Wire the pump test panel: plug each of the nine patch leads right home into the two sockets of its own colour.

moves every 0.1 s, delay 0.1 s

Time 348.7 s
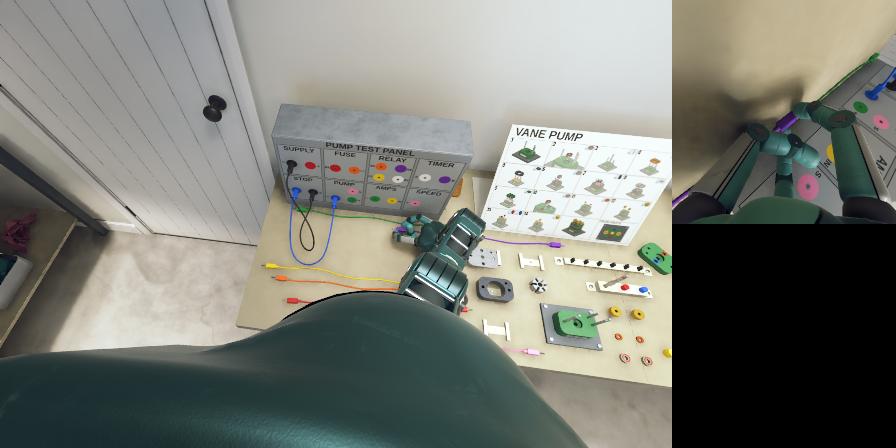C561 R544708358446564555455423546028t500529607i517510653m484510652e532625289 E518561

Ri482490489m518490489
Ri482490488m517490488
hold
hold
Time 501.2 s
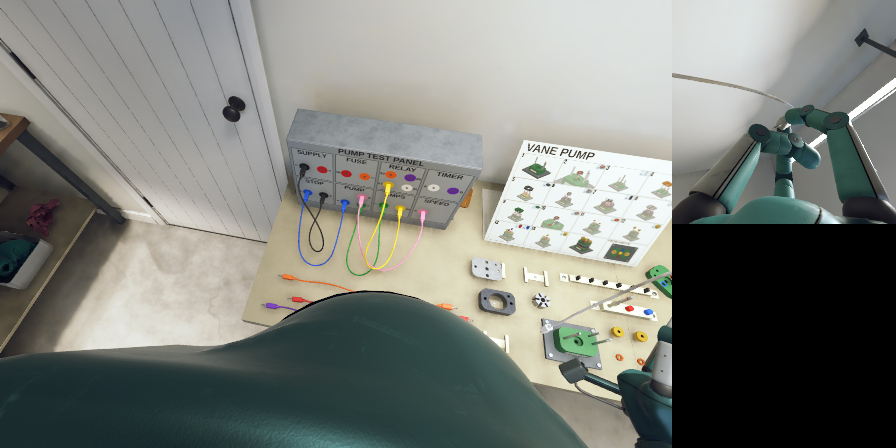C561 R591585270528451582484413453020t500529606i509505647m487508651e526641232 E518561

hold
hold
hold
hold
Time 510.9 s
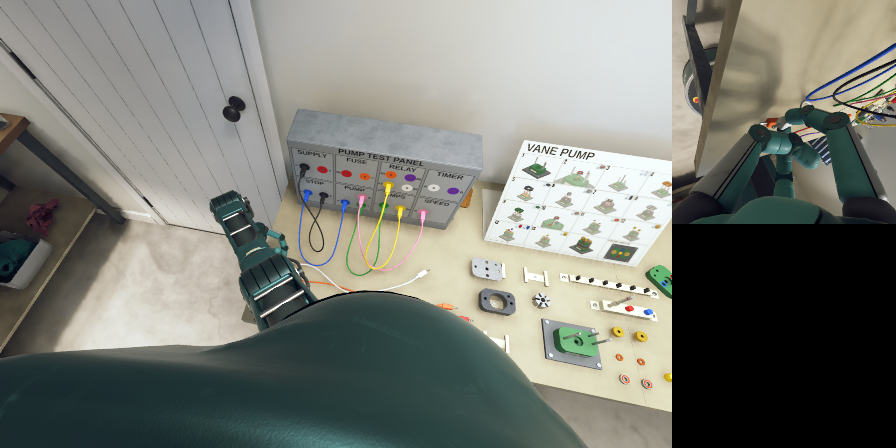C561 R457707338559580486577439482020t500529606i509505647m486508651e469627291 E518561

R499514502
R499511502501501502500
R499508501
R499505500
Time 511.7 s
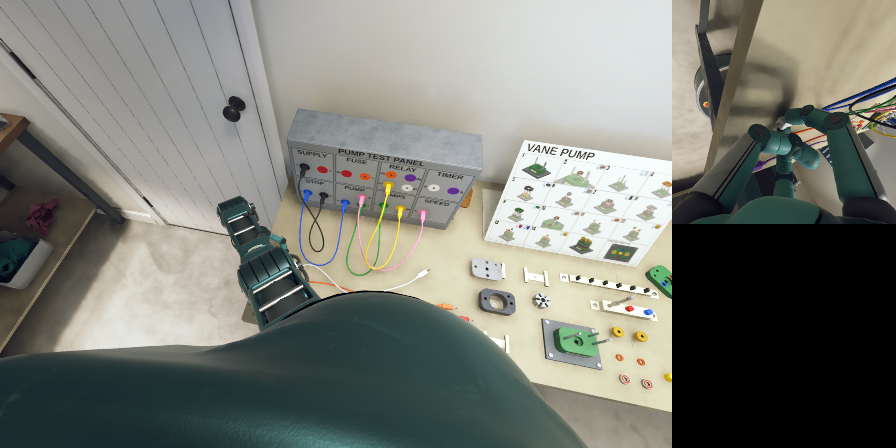C561 R456713339554583486580444478020t500529606i509505647m486508651e468625293 E518561

Rt500500498i500500497m501500497
Rt500500499i509505499m491505499
Ri509505498m491505498
Ri509505498m491505498
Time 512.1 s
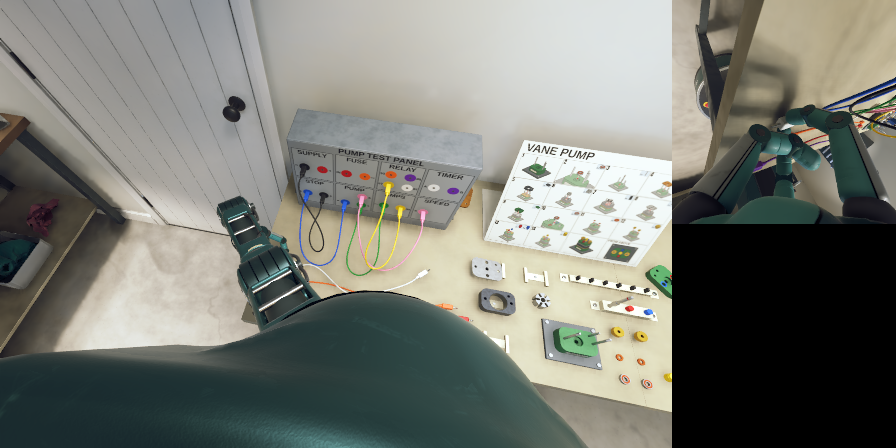C561 R456713339554583486580444478024t500529604i511506646m484509649e468625293 E518561

Rt500500501i509505503m496503502
Rt500500502i504502505m500500504
Ri499499504m503498504
Ri498499504
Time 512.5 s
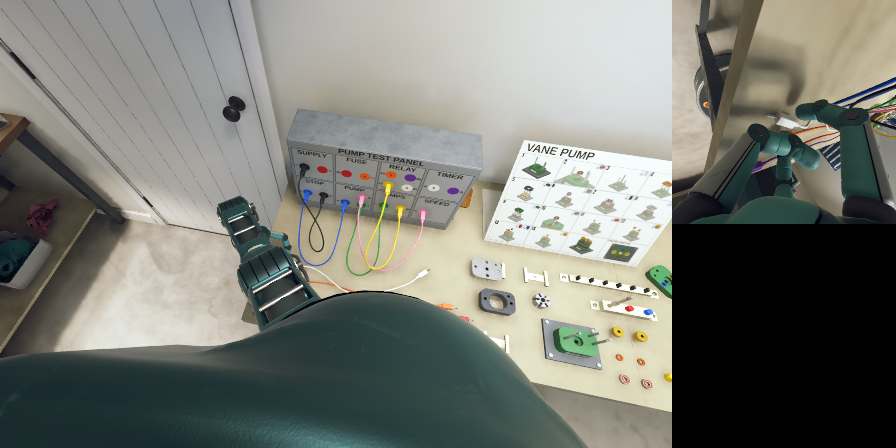C561 R456713339554583486580444478038t500529606i522513648m476514651e468625293 E518561

hold
hold
Ri500500501
hold
hold
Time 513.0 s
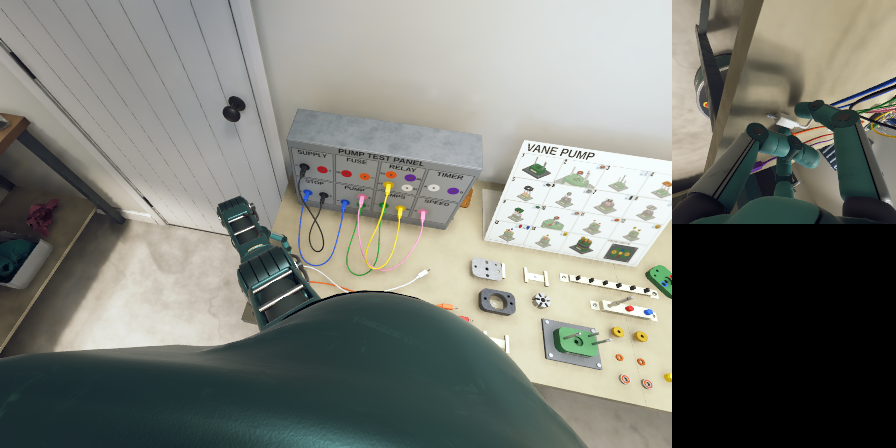C561 R456713339554583486580444478035t500529607i520512652m480512653e468625293 E518561

R500497500
R500493500500499500500
R500490499500496500500
R500489498500493500500
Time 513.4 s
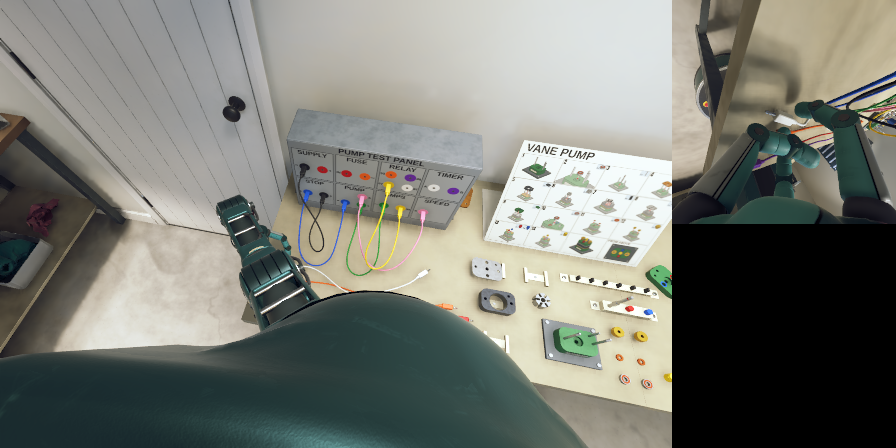C561 R456711339554583486580444479035t500529607i520512652m480512652e469626292 E518561

R500491498500489499500
R500493498500485498500
R500496497499482498500
R500498497499481498500
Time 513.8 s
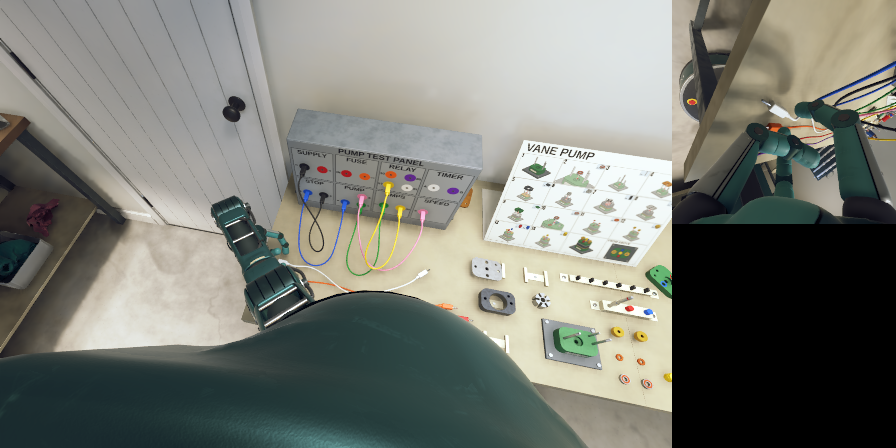C561 R456708339557582496582443493034t500529607i520512652m480512652e470630287 E518561

R500499497500480498500
R501499497501480497500
R501499497501481498500
R501499497500481498500
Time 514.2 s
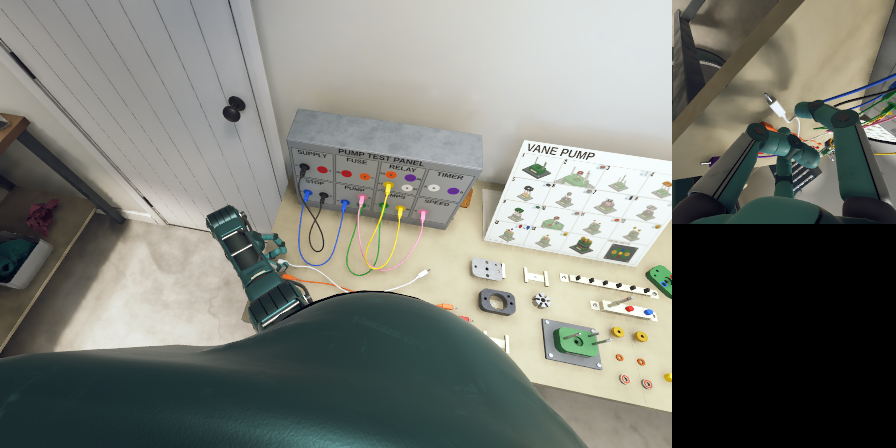C561 R456707338558580513578440516035t500529607i520512652m480512652e472634281 E518561

R501499497500480498500
R501499497501480498500
R502500497501481498500
R502500497501481498500
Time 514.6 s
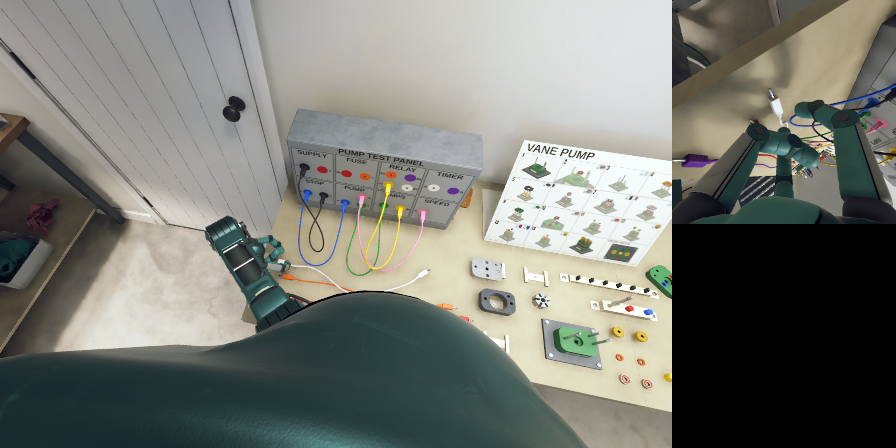C561 R456707337554579530569438537034t500529607i520512652m480512652e475638275 E518561

R502499497501480498500
R502499497501480498500
R502499498501481498500
R502499498502481498500
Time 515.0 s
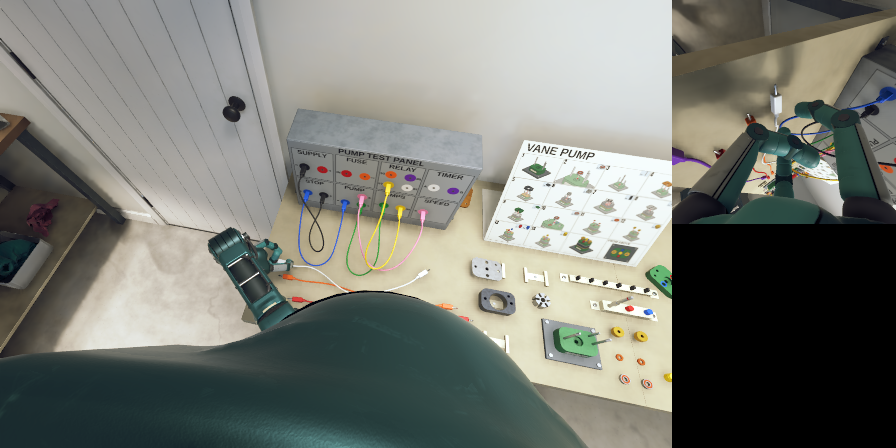C561 R457707337546577545555436554035t500529607i520512652m480512652e479641269 E518561

R503499498502480499500
R503499498502480499500
R503499498502481499500
R503500498502481499500
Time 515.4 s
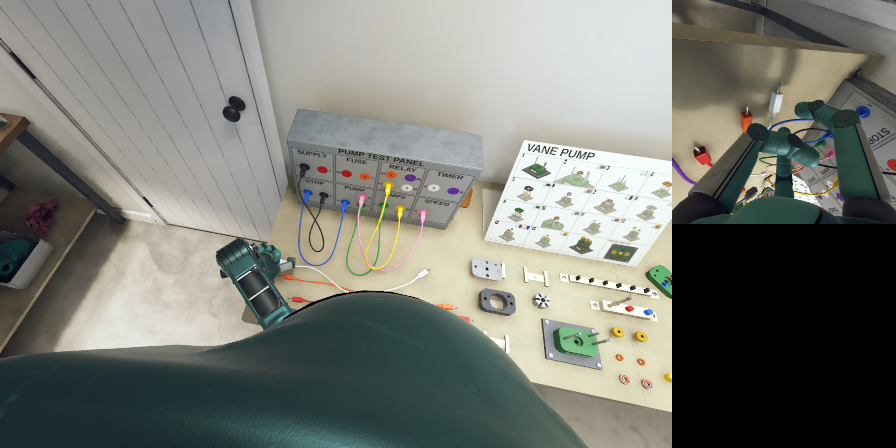C561 R457706336532575558537433565034t500529607i520512652m480512652e484644262 E518561

R503500498502480499500
R503499499502480499500
R503499500502481499500
R503499500502481499500
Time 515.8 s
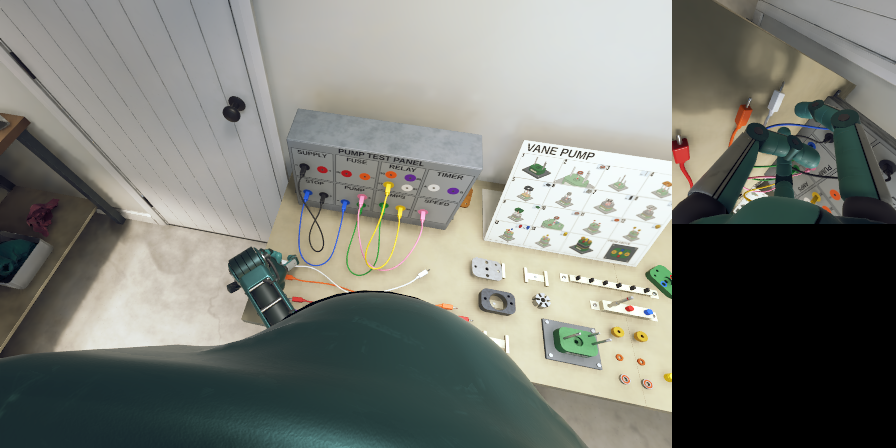C561 R458706336515573567516431571035t500529607i520512652m480512652e489646256 E518561

R503499499502480500500
R504499499502480500500
R504500499502480500500
R503500500502481500500
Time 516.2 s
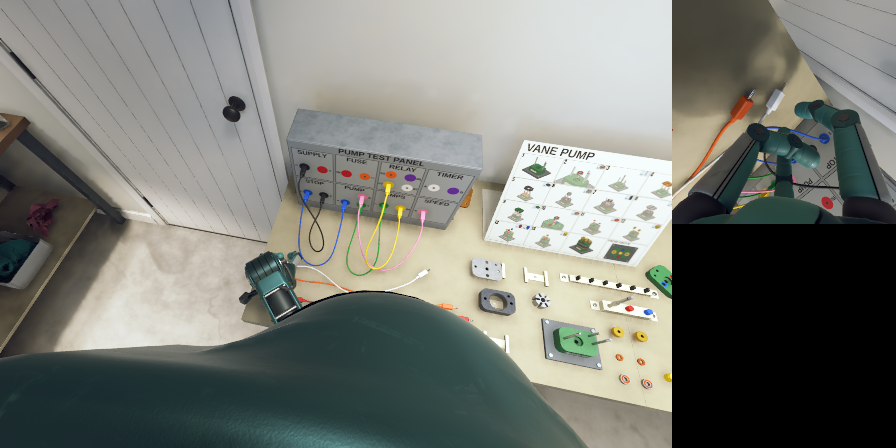C561 R459705336496571571496429570035t500529607i520512652m480512652e493647251 E518561

R503499501502481500500
R503499500502480500500
R503499501502480501500
R503499501502480501500
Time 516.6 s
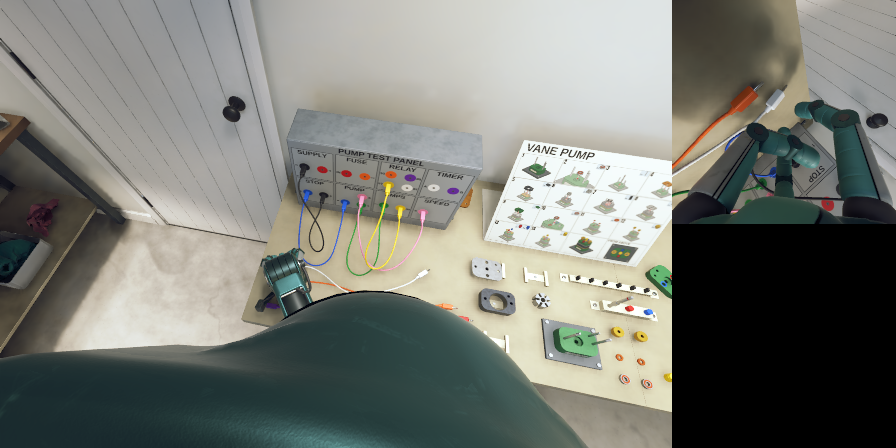C561 R459705336476569569477427565034t500529607i520512652m480512652e496647247 E518561

R503499501502480501500
R503499501502480501500
R502500501502481501500
R502500501502482501500
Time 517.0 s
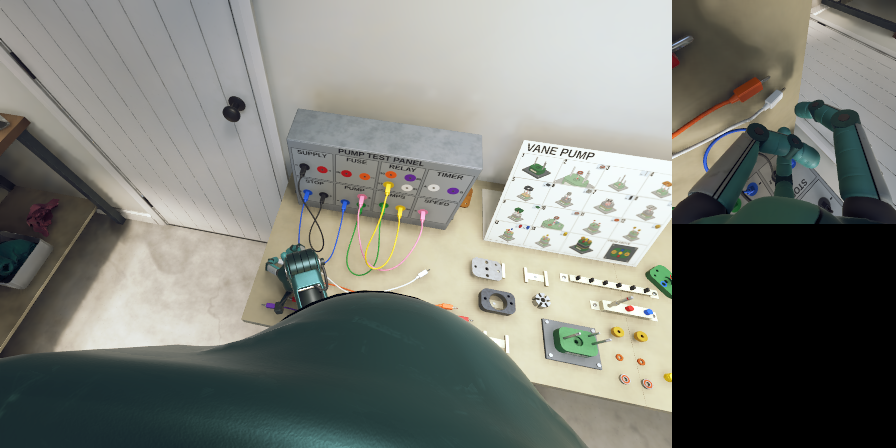C561 R460704336456566561461425554035t500529607i520512652m480512652e496647247 E518561

R502502501501485501500
R502504501501488500500
R501506501500492500500
R500506501500496500500
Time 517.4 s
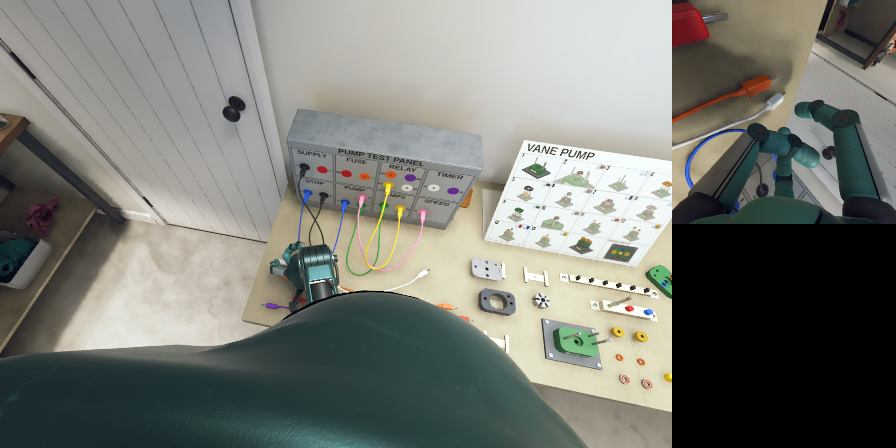C561 R460706336444565552452424543034t500529607i520512652m480512652e496647249 E518561

R500506500
R500504500
R500502500
hold
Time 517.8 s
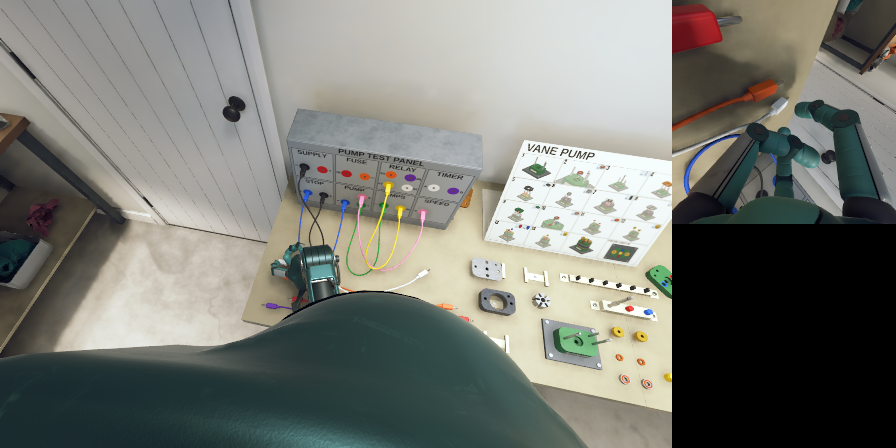C561 R460708336443565550451424543035t500529607i520512652m480512652e496647250 E518561

R500500500
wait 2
R500500500499500499500
R499501500497499497500
R499502501494498493500
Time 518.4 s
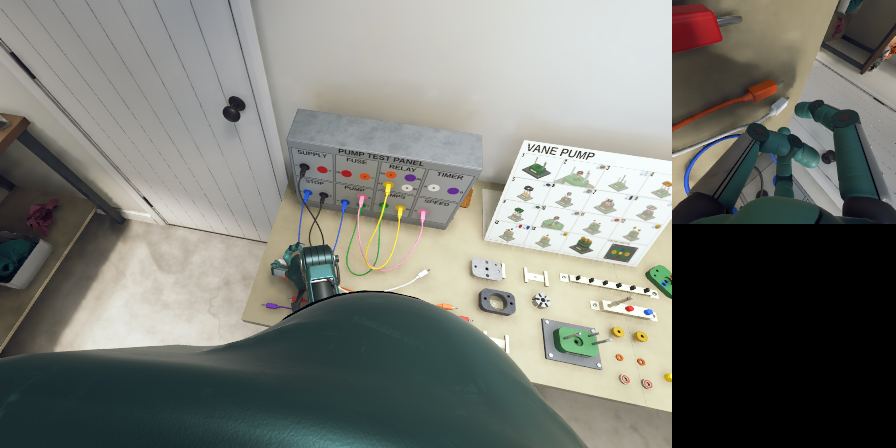C561 R460708336443565550451424543035t500529607i520512652m480512652e496647250 E518561

R498502502492498491500
R498504502492498490500
R498505502493498491500
R499507501495498494500
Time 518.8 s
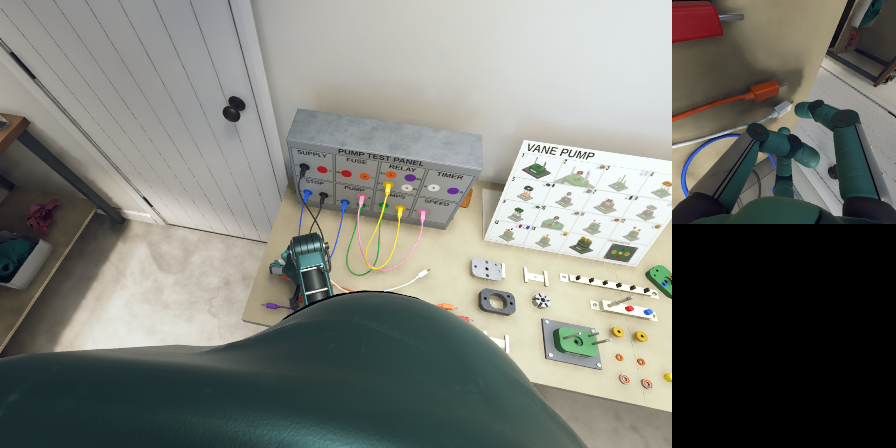C561 R460709336450576542442434548034t500529607i520512652m480512652e494646257 E518561

R499508500497499496500
R500508499
R500505500
hold
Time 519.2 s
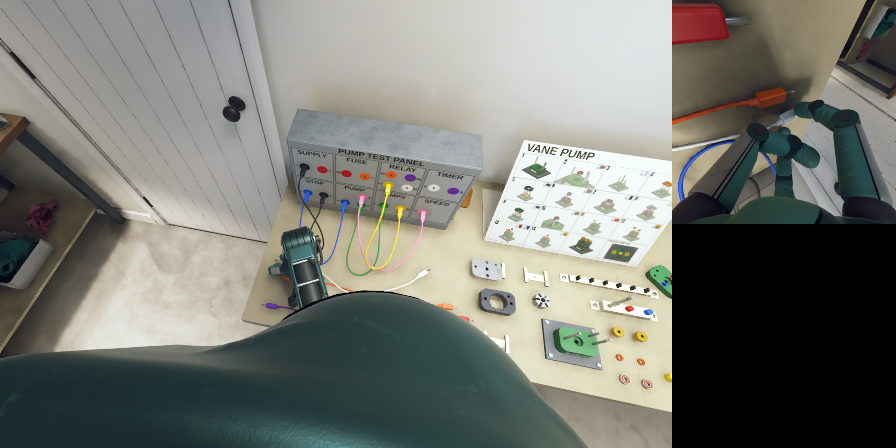C561 R460712336454581537437441551035t500529607i520512652m480512652e493645261 E518561

R500501500
hold
hold
Ri491495500m508495500
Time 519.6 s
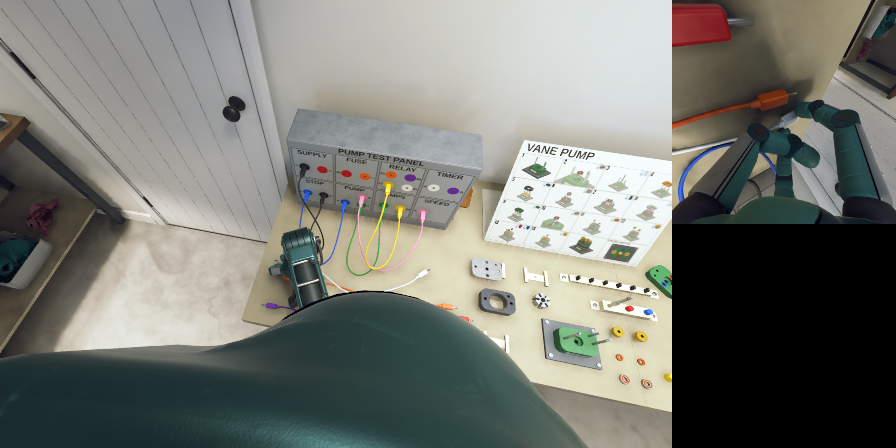C561 R460713336454581537437441551034t500529607i520512652m480512652e493645261 E518561

Ri482490491m518490492
Ri482489490m518489490
Ri482490489m518490489
Ri483490488m517490488
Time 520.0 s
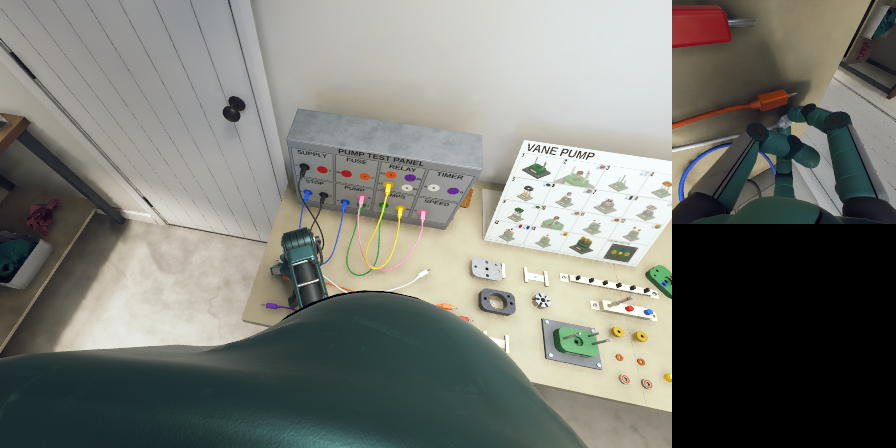C561 R460713336454581537437441551021t500529607i512507650m488507650e493645261 E518561

Rm517490488
hold
Rt500500499
hold
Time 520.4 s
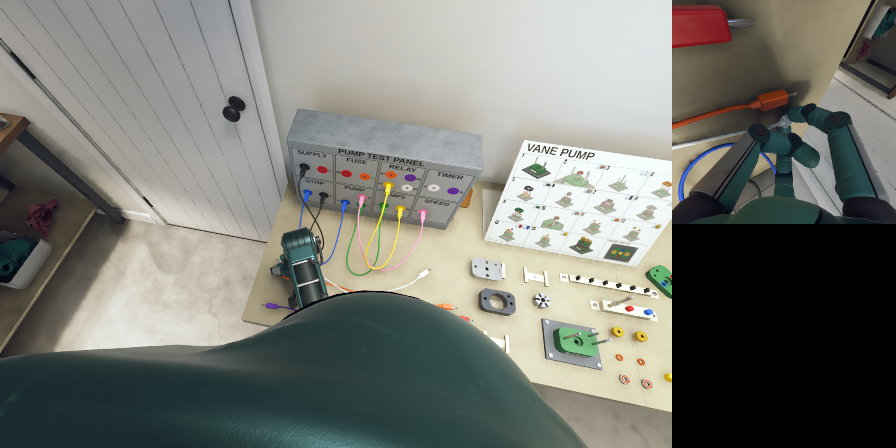C561 R460713336454581537437441551020t500529607i512507650m489506649e493645261 E518561

hold
R501496500
R503492499
R509486496500503501500
R516482492501505502500
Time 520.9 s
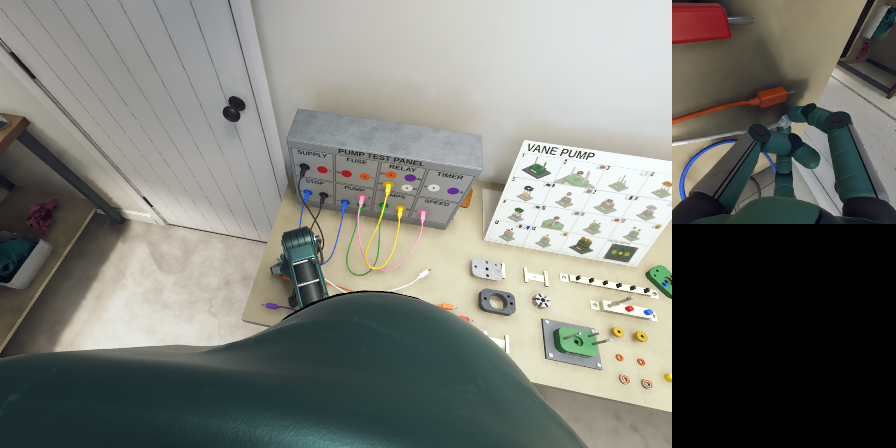C561 R460712336454581537437441551020t500529606i512507650m489506649e493645261 E518561

R526478487502508502500
R534476484503511503500
R540476481503513503500
R544477480503514503500
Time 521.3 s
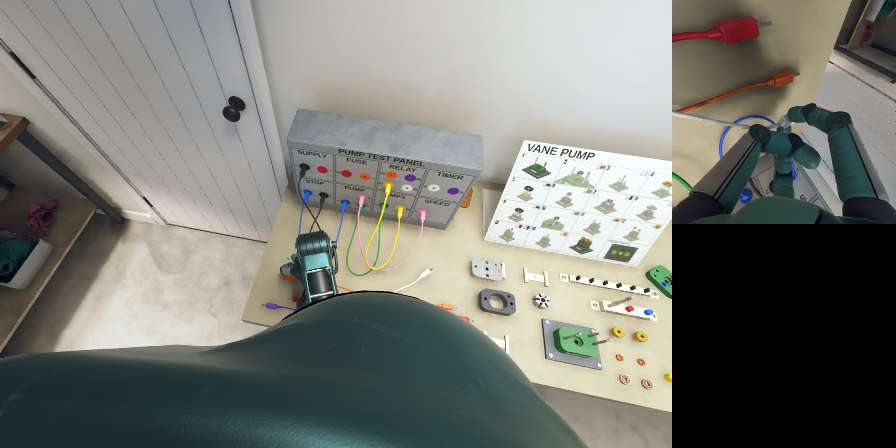C561 R470703332456578544445438556020t500529606i512507650m490506649e496647251 E518561

R545477480504515503500
R545478482504515503500
R546478483504514503500
R547478486504514502500
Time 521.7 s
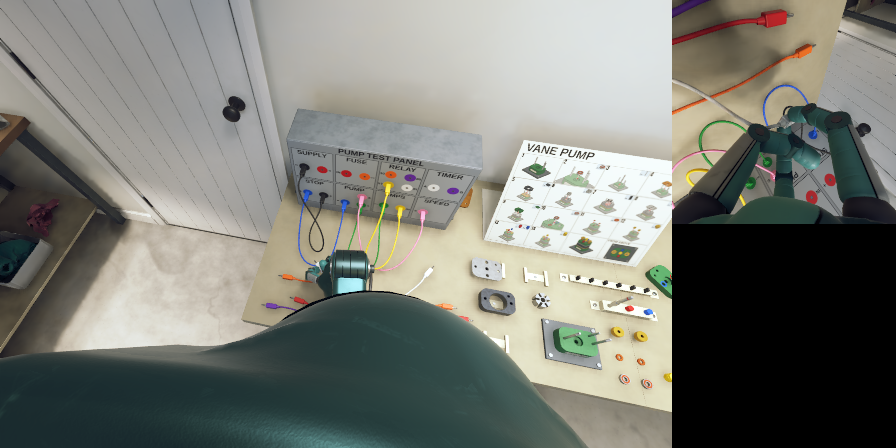C561 R488693324463574556460433562020t500529606i512507650m490506649e497647237 E518561

R547479488504514502500
R547480490505514502500
R546481496505515501500
R544482502504515501500
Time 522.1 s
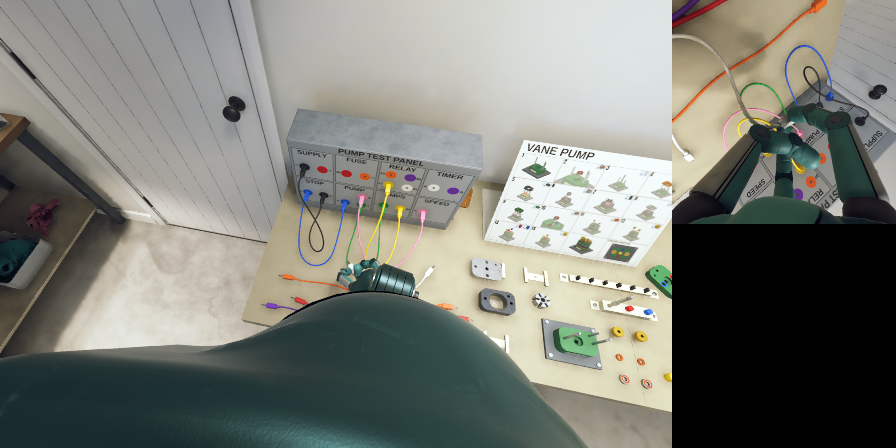C561 R508684318473569567475427564020t500529606i512507650m490506649e492646233 E518561

R540484512503516501500
R536486521503517500500
R530488532502517500500
R524490540501517500500
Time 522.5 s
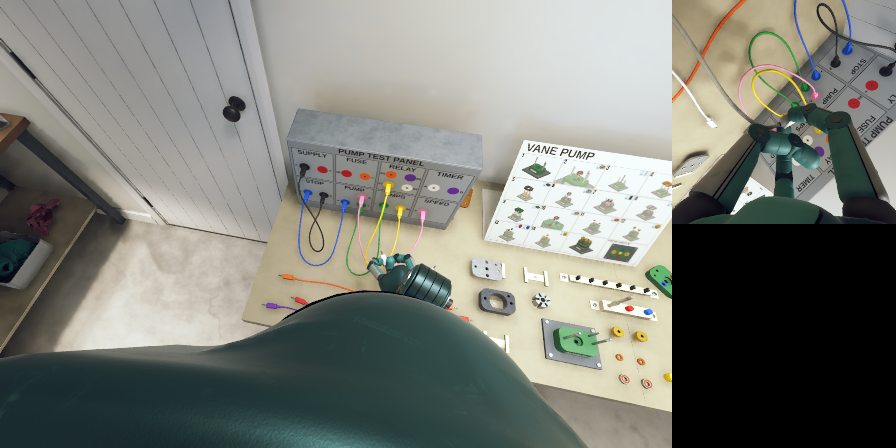C561 R526677322488565575491424564020t500529606i512507650m490506649e494647239 E518561

R518492546501516500500
R514493549501515499500
R510494548501513500500
R508494545501511500500
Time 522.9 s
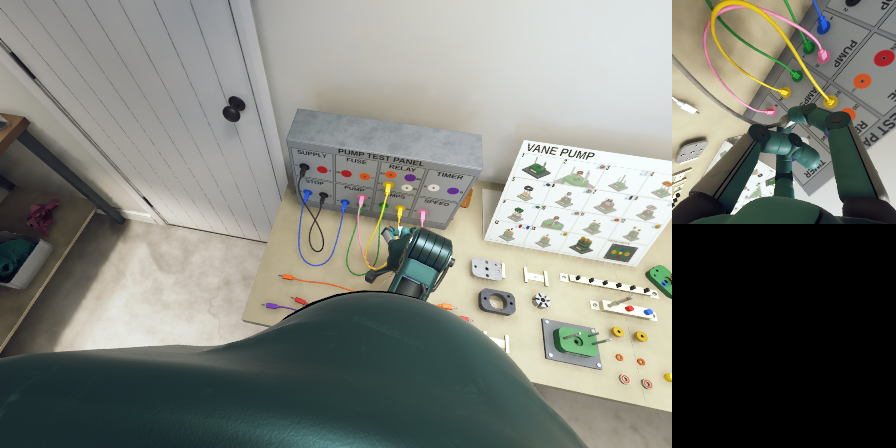C561 R535674340506564577505423563020t500529606i512507650m490506649e502646253 E518561

R506496536501508500500
R505497527501505500500
R503499517501503500500
R502499511
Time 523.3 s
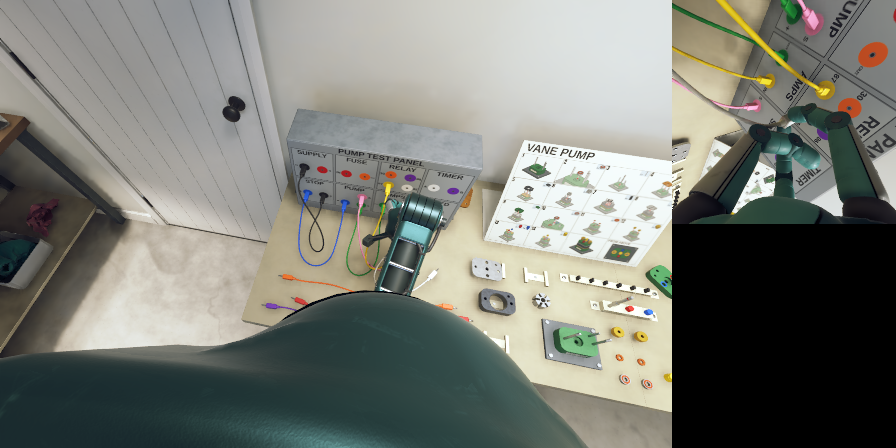C561 R538672356515563576513422561020t500529606i512507650m490506649e507644265 E518561

R501500505
R501499503
hold
R500500501
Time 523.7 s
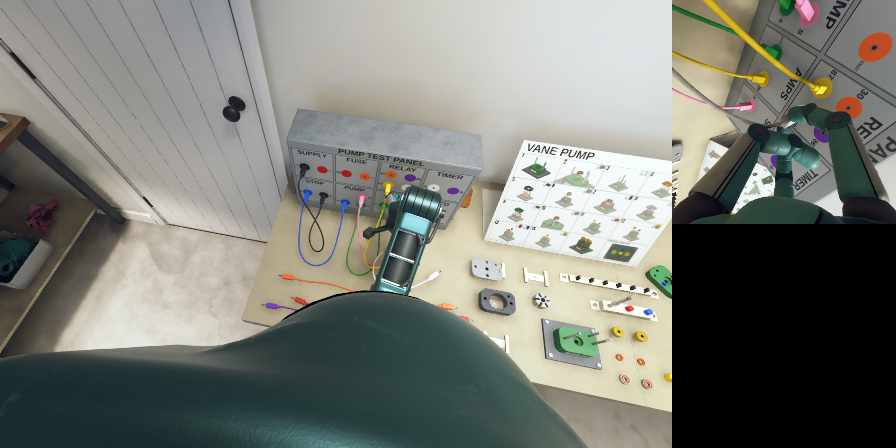C561 R539672359516562577514422561020t500529606i512507650m490506649e508643268 E518561

hold
hold
hold
hold
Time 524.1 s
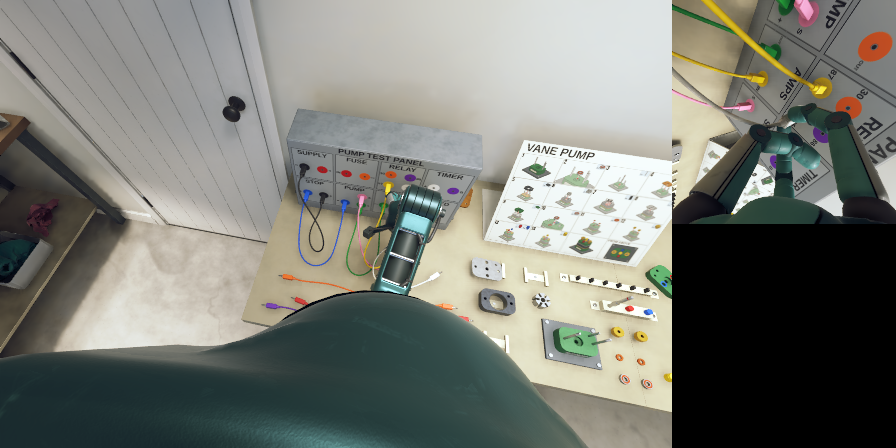C561 R539672359516562577514422561020t500529606i512507650m490506649e508643268 E518561

hold
hold
hold
hold
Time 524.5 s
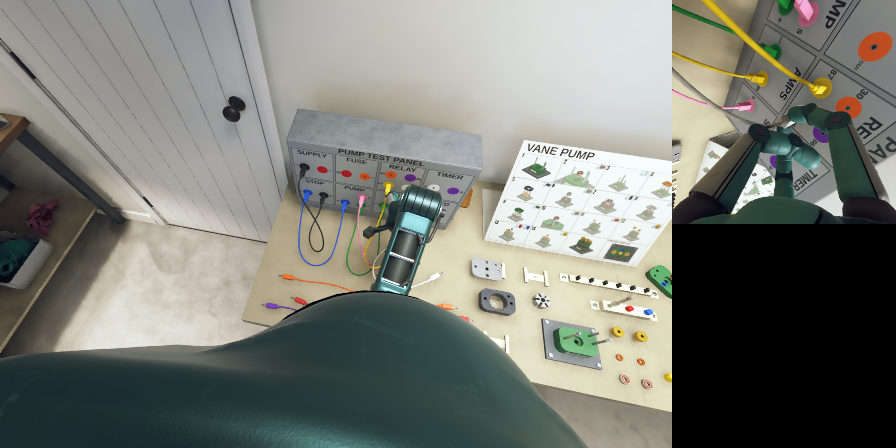C561 R539672359516562577514422561020t500529606i512507650m490506649e508643268 E518561

hold
hold
hold
hold
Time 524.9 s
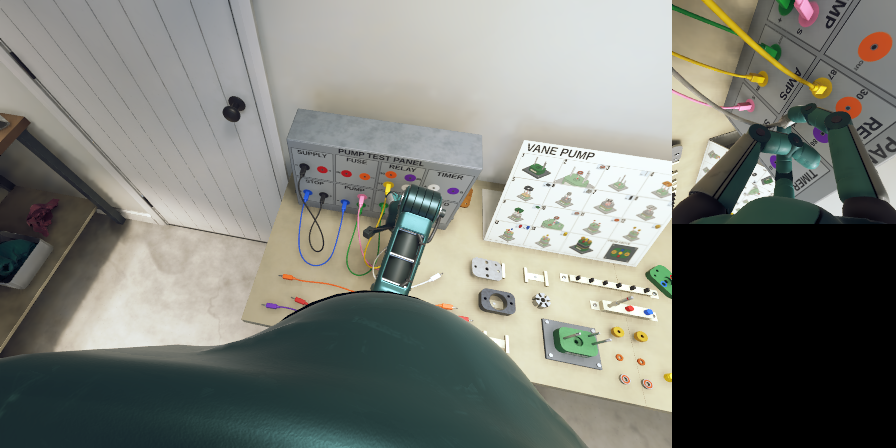C561 R539672359516562577514422561020t500529606i512507650m490506649e508643268 E518561

hold
hold
R500500501501500499500
R500501502503500499500
R501501503503500499500
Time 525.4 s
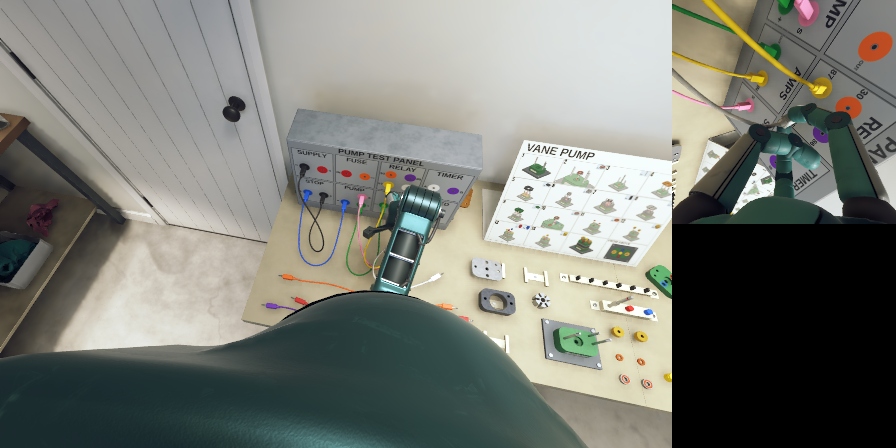C561 R539672359517561577513421560020t500529606i512507650m490506649e507643268 E518561

R501501503
R501500505
R501500506
R501500506
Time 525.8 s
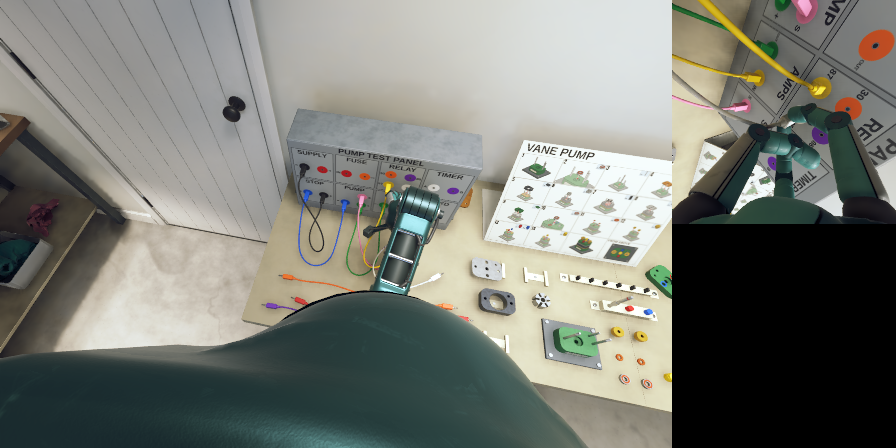C561 R539672361517560578513420558020t500529606i512507650m490506649e507643268 E518561

R501500506
R501500506
R501500506
R502500507
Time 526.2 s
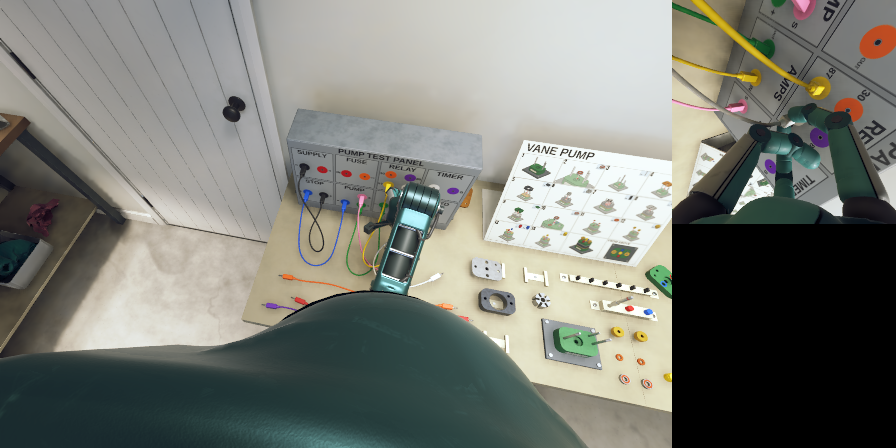C561 R540672363517560578513420558020t500529606i512507649m490506648e508642270 E518561

R502500509
R502500510
R502500510
R502500511501500499500
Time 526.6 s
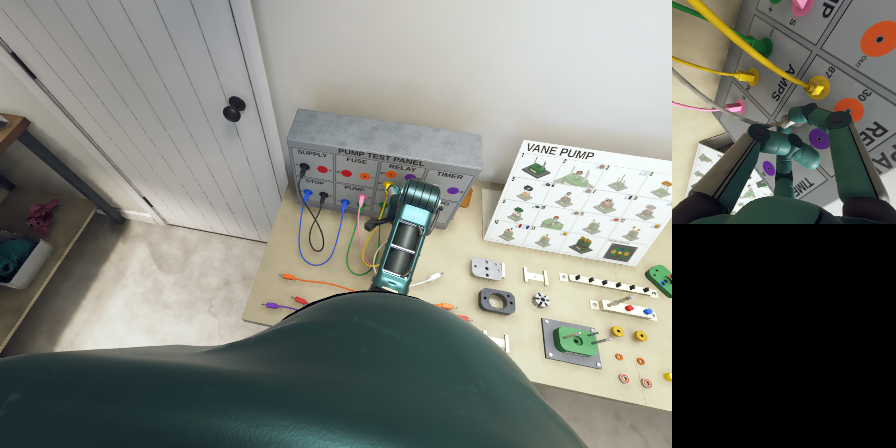C561 R540672365517560578513420559020t500529606i512507649m490506648e509642272 E518561

R502500513
R502500514
R503500516t500500499
R501502504500500500500
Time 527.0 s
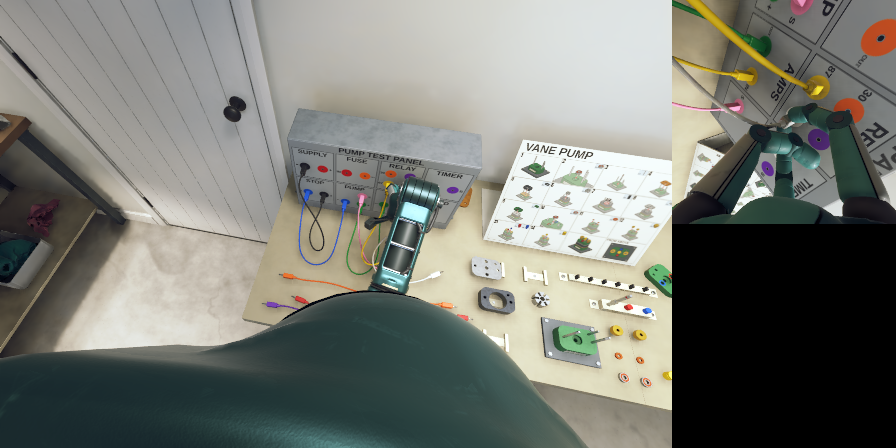C560 R541672367518560578512420558020t500529606i513507649m490506648e509641274 E518561

R500501500
hold
hold
Rt500500501
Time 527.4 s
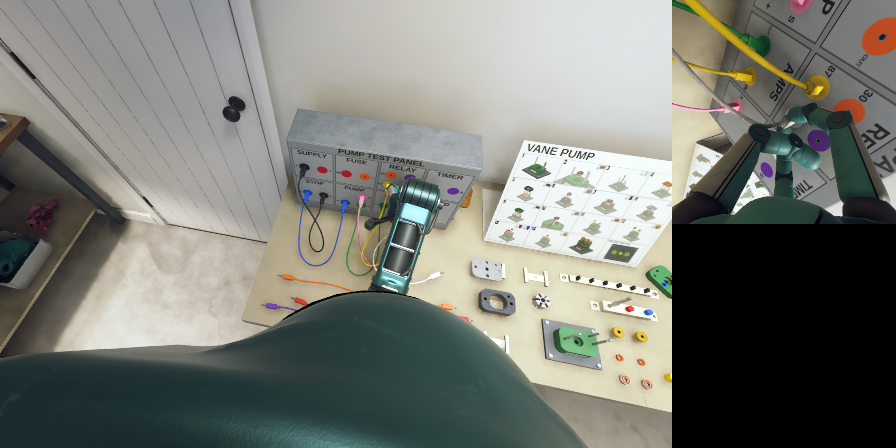C561 R540672366518560578512420558020t500529605i513507649m490506648e509641272 E518561

R500501502
R500500501
R499499498
R498500496501500500500
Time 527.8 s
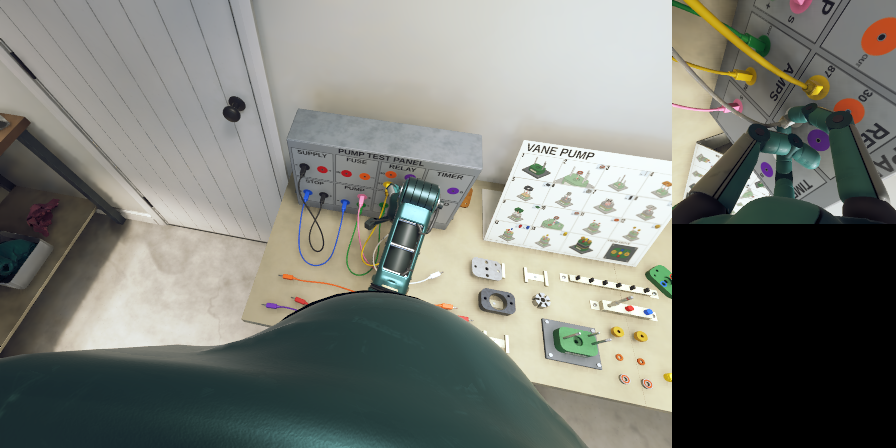C561 R540672366518560578512420558020t500529606i513507649m490506648e509641272 E518561

R498500496
hold
hold
R499500496t500500499i509505498m491505498
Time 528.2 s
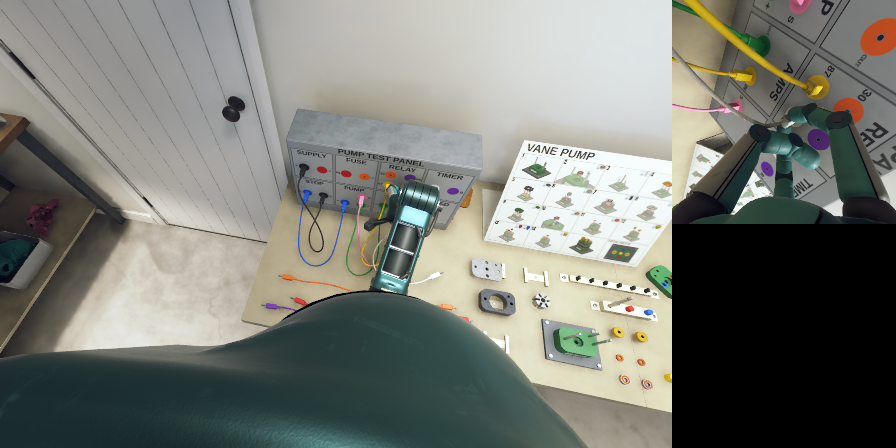C561 R540672365518559579512419557021t500529606i513507649m490506648e508642270 E518561

hold
Rt500500501i509505498m491505498
Ri509505501m488507501
Ri503502504m495503504
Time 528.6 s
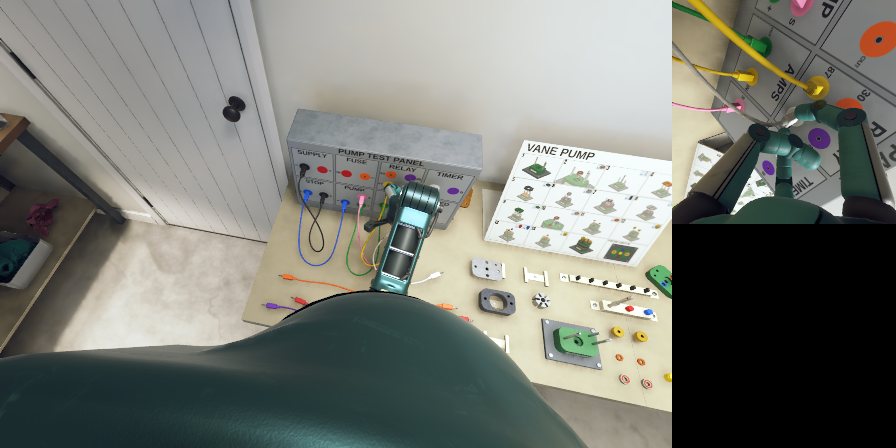C561 R540672365518559579512419558034t500529606i521512647m481511646e508642271 E518561

Ri498499504m500500504
Ri496498503m504498503
Ri497498502m503498503
hold
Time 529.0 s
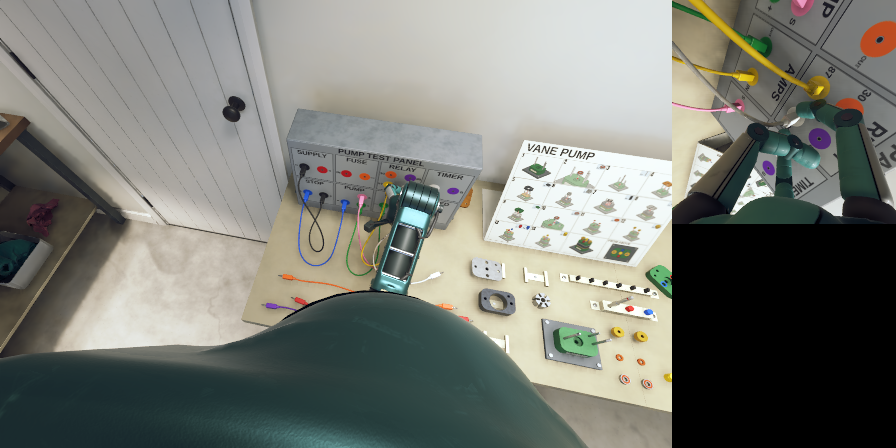C561 R540672364518559579512419558036t500530606i521512651m479512651e508642270 E518561

hold
hold
hold
R499497497
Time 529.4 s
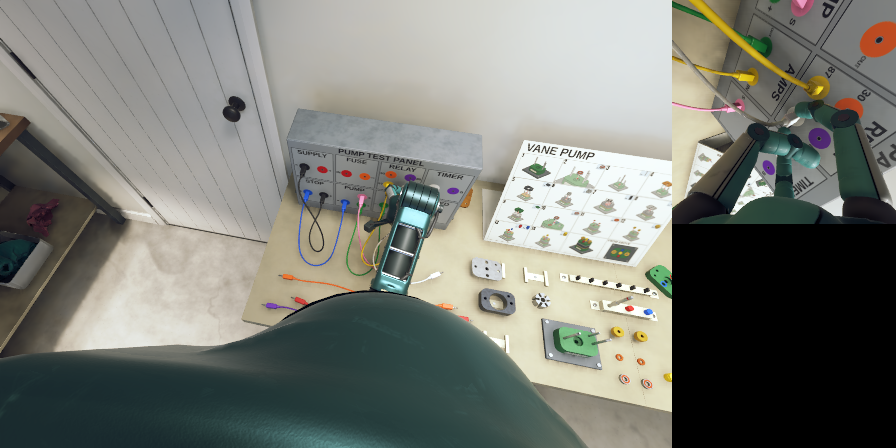C561 R540672365518559579512419558034t500529607i521512652m480512653e508642270 E518561

R499494493
R501490488499501500500
R503487483499502500500
R507490477499504501500
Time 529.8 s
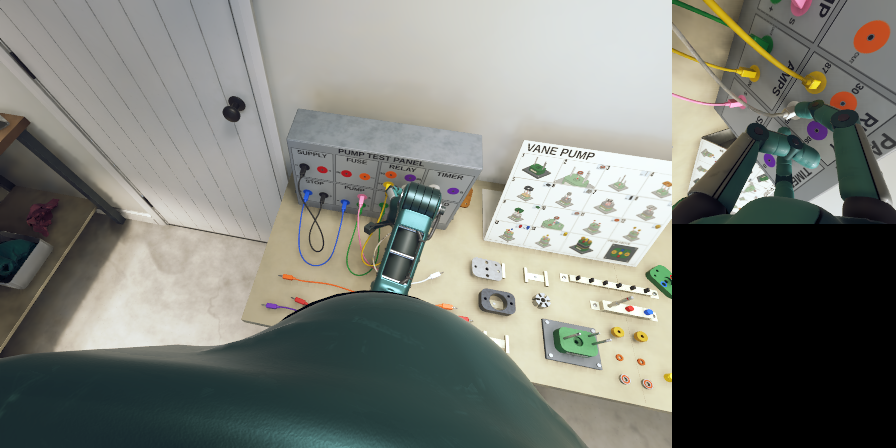C561 R540669361518560578513420558034t500530606i521512652m480512653e508643269 E518561

R510498473499506501500
R513512471499510500500
R515525469499513500500
R518534468499515501500
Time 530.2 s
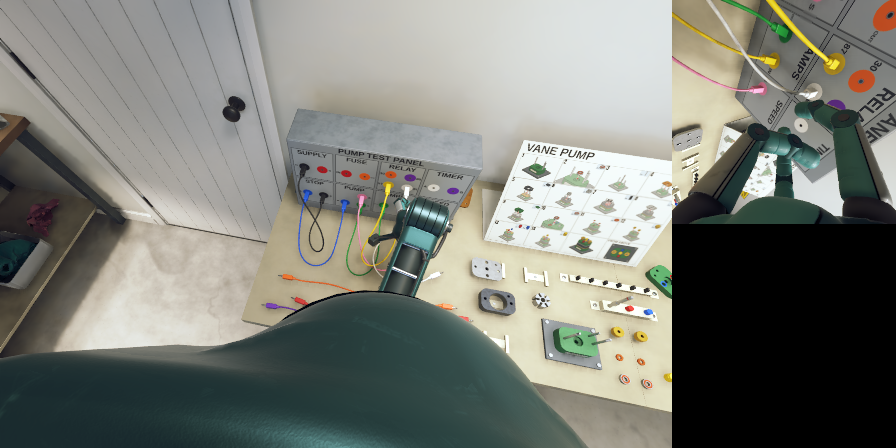C561 R544671350526561575520421558034t500529607i521512652m480512653e506644262 E518561

R519537468499516501500
R520540469499516500500
R521540471498516500500
R521540473498515501500
